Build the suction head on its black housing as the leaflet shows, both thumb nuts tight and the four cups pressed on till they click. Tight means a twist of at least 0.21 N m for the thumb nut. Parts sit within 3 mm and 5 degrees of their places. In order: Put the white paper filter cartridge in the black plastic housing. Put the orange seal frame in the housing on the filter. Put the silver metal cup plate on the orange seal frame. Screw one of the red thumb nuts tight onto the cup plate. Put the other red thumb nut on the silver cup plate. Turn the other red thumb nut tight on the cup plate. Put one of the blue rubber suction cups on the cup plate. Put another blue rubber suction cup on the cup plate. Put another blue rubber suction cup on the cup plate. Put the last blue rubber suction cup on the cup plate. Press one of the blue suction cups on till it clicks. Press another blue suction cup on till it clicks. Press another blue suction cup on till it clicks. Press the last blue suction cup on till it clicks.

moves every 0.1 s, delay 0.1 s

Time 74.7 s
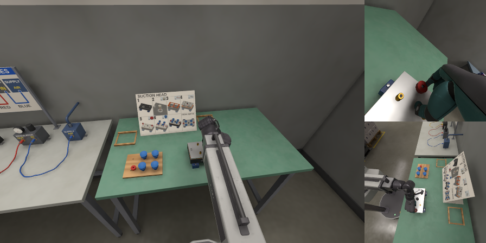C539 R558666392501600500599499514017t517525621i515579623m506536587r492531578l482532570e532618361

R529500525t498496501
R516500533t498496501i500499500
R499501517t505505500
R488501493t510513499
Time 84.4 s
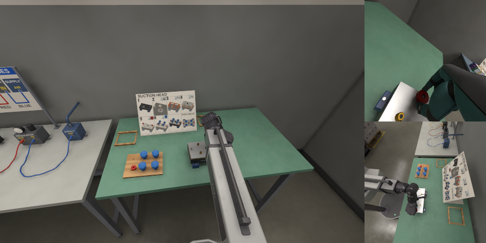C539 R562666397500600500600500495006t512527622i516563622m507532574r492528567l484530558e535618370

R501500500500520500500
R501500499499521500500
R501500499499520500500t512531486m500501498r500501497
R501500499499516500500
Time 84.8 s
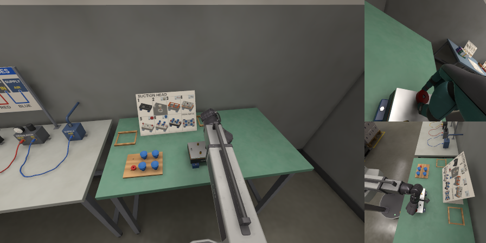C539 R562666397500600500594500467006t510527622i517564622m507532571r492528565l483531557e535618378

R501500499499511500500
R501500500500508500500t514532486
R502500501500507500500
R502500502500507500500
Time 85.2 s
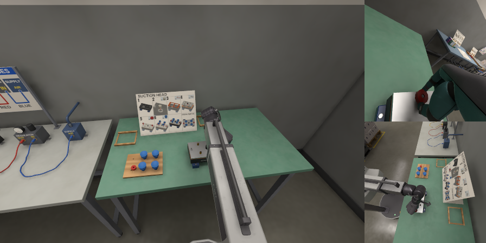C539 R562666397500600500588500452006t510527621i517563622m507533570r492529564l483531557e537618382

R502500502500507500500
R502500502500505500500t515531486i503476491
R502500501500503500500
Rt517531486
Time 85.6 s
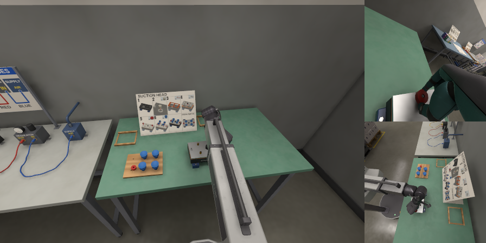C539 R562666397500600500583500444005t509528621i516563622m507533570r492529564l483531557e537618384

hold
R501500501500500500500
Rt517532486
hold
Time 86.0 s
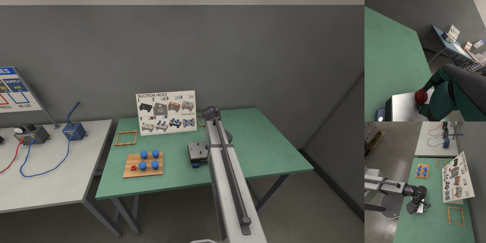C539 R562666396500600500583500444005t511528621i517563622m507533570r492529564l483531557e537618384

hold
Rt514530487i503477492
Rt509515496i501489497r500500499
Rt500499500i501500500r500500501l501500500
Ri500501500r499500500l499500500
Rr500500499l499500500
Rt502500500i500501500r500500499l501500500
Rt502499500i500501500l501500500
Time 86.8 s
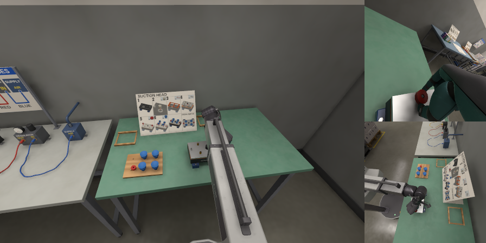C539 R562666396500600500583500444009t509525622i516564622m507533570r492529564l482531556e537618384

Rt503495500i500506501m500500502r500500501l501500502
Rt505494500i499508501m500500506r500500503l500501505
Rt505496500i499508500m500500509r499501509l500501510
Rt503500500m500502507r499501508l500500506
Ri499501500m500501504r499501504l500499506
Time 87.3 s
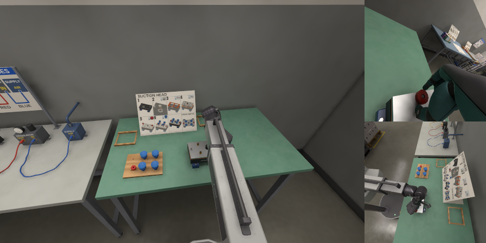C539 R562666397500600500583500444018t514519622i516572623m507533576r492529569l482531561e537618384

Rm500501503r500501503l500500505
R501500501500498500500m500501503r500501503
R502500502500496500500m500501503r500501503
R501500502500492500500m500501503r500501502l500501502
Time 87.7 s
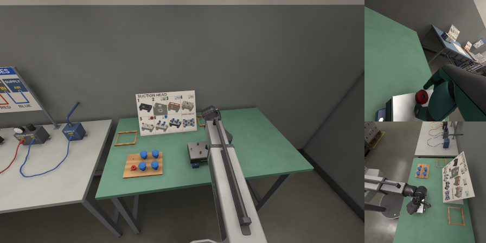C539 R562666397500600500583500444018t515520622i515574623m507534581r492531576l482531568e537618384

R501500501500488500500m499501503
R501500501500486500500m499501503
R501500501500485500500m500501503l500501501
R500500501500485500500
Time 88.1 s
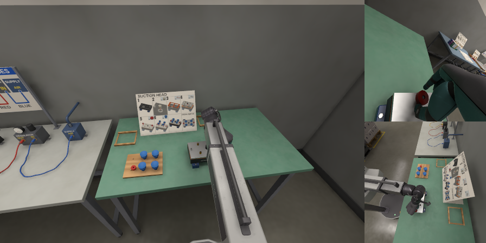C539 R563666397500600500591500458019t515520622i515574623m506535585r492532578l482531569e536618380

R500499501501485500500
R500500501501485500500
R501500501500484500500
R501500501500484500500
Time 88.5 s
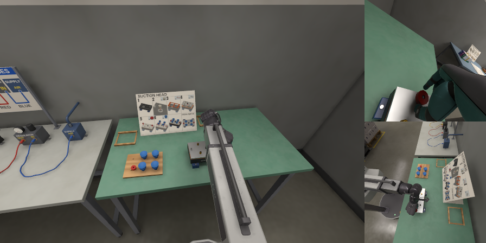C539 R562666397500600500598500479019t515520622i515574623m507536586r492532578l482532570e535618374

R501500501501485500500
R501500501501485500500
R501500501500485500500
R501500501500485500500
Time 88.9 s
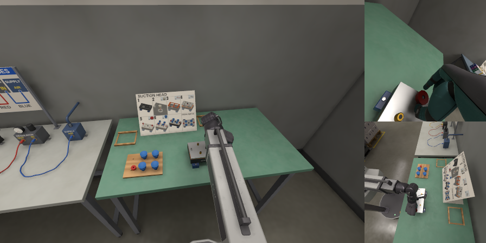C539 R563666397500600500600500503019t515520622i515574623m507536586r492532578l482532570e535618368

R500500501500485500500
R500500501501485500500
R500500501501486500500
R501500500500488500500
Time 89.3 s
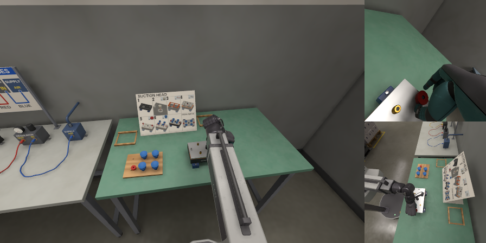C539 R563666398501600500598499522019t515520622i515574623m507536586r492532578l482532570e537618362

R501500501500491500500
R501501501500495501500
hold
hold
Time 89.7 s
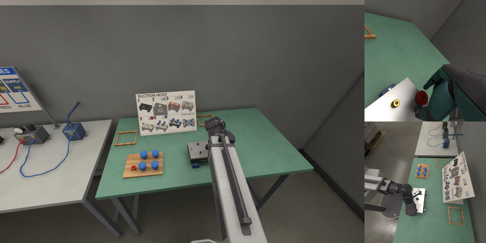C539 R563666398500600500593499538019t515520622i515574623m507536586r492532578l482532570e538618359

R500500501i500498500
Rt500503500i500493499
Rt500507500i500491499
Rt500510500
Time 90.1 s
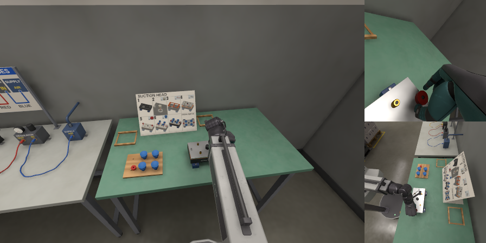C539 R563666398500600500593500538017t515521622i515571623m507536586r492532578l482532570e538618359

Rt500499500i500499500
Ri500500501
Rt501509498i501497500
Rt502522494i502484496m500499496r500499496l501500497
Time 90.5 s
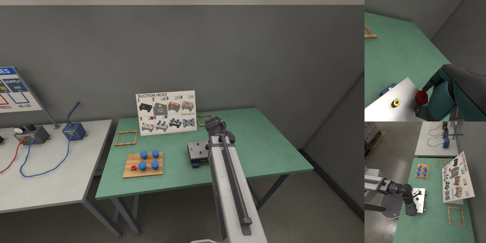C539 R563666398500600500593500538014t515521622i515566623m507536586r492532578l482532570e538618359

Rt503532488i504474491m500498496l502499496
Rt504533487i505473490m500498496r500499496
Rt503533487i505473490m500498496r500499496l502500496
R501500501500505500500m500498496r500499496l501499496
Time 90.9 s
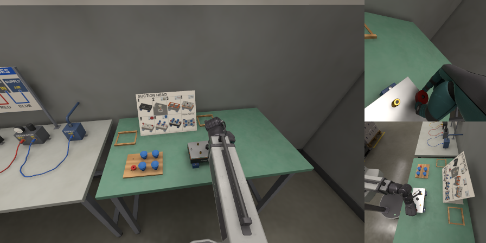C539 R563666398500600500593500538008t516525622i516563622m507534582r492531574l483531566e538618359

R502500501500512499500t502532487m500499496r500499496l501499496
R502500501500517499500m500499496r500499496l501499496
R502500500500519500500m500499496r500499496
R502500500500520500500t506532486m500499496r500499496l500500497
